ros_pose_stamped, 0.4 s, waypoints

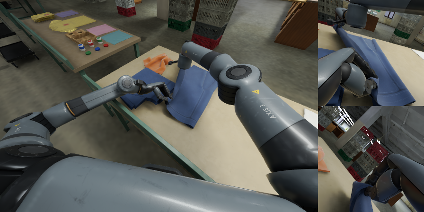R 870 -49 879, 60 -16 -78, 79 0 61, 0, tips 15 32 124, 23 47 124, 6 49 125, -13 48 121. L 470 20 880, -31 -77 -56, -93 38 0, 0, tips 16 -37 121, 24 -49 125, 6 -49 125, -13 -48 121. Base. Head 10 55. Camera 121 13 1304, 57 10 -82, 17 -99 0
right_pose: {position: {x: 0.8701, y: -0.0487, z: 0.8786}, orientation: {x: 0.684, y: 0.651, z: 0.172, w: 0.281}}
right_gripper: {position: 0.0000}
right_thumb: {thumb_x: 0.0153, thumb_y: 0.0317, thumb_z: 0.1236}
right_index: {index_x: 0.0235, index_y: 0.0473, index_z: 0.1238}
right_middle: {middle_x: 0.0056, middle_y: 0.0487, middle_z: 0.1250}
right_ring: {ring_x: -0.0126, ring_y: 0.0477, ring_z: 0.1206}
left_pose: {position: {x: 0.4701, y: 0.0201, z: 0.8803}, orientation: {x: 0.492, y: -0.733, z: 0.264, w: 0.389}}
left_gripper: {position: 0.0000}
left_thumb: {thumb_x: 0.0159, thumb_y: -0.0366, thumb_z: 0.1213}
left_index: {index_x: 0.0237, index_y: -0.0495, index_z: 0.1246}
left_middle: {middle_x: 0.0056, middle_y: -0.0490, middle_z: 0.1252}
left_ring: {ring_x: -0.0126, ring_y: -0.0476, ring_z: 0.1209}
base: {forward: 0.0000, left: 0.0000, turn_left: 0.000}
head: {pan: 0.173, tilt: 0.959}

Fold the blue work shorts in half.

right_pose: {position: {x: 0.8719, y: -0.0518, z: 0.8792}, orientation: {x: 0.685, y: 0.648, z: 0.173, w: 0.284}}
right_thumb: {thumb_x: 0.0211, thumb_y: 0.0650, thumb_z: 0.1095}
right_index: {index_x: 0.0220, index_y: 0.0320, index_z: 0.1159}
right_middle: {middle_x: 0.0056, middle_y: 0.0408, middle_z: 0.1200}
right_ring: {ring_x: -0.0133, ring_y: 0.0511, ring_z: 0.1215}
left_pose: {position: {x: 0.4678, y: 0.0206, z: 0.8797}, orientation: {x: 0.490, y: -0.734, z: 0.260, w: 0.393}}
left_thumb: {thumb_x: 0.0203, thumb_y: -0.0589, thumb_z: 0.1115}
left_index: {index_x: 0.0221, index_y: -0.0317, index_z: 0.1158}
left_middle: {middle_x: 0.0056, middle_y: -0.0409, middle_z: 0.1203}
left_ring: {ring_x: -0.0133, ring_y: -0.0509, ring_z: 0.1219}
base: {forward: 0.0000, left: 0.0000, turn_left: -0.001}
